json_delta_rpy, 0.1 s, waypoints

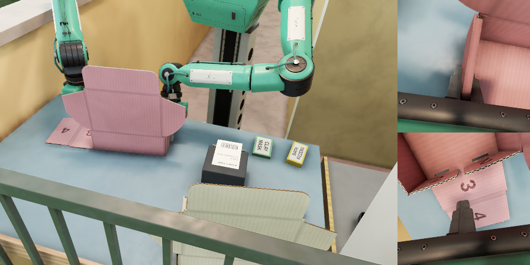R 667 -218 855, 0 -1 -100, 98 20 0, 0. L 579 52 804, 38 15 -91, 38 -93 0, 9. Base. Camera 1261 472 1461, -71 -32 -62, -45 89 6

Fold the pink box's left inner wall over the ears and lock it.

{"right": {"position": {"x": 4.4, "y": -4.8, "z": -0.8}, "rotation": {"roll": 0.1, "pitch": 0.1, "yaw": -9.5}}, "left": {"position": {"x": 19.9, "y": 21.9, "z": -1.1}, "rotation": {"roll": 0.2, "pitch": -0.6, "yaw": -0.4}, "grip": 0.00}}
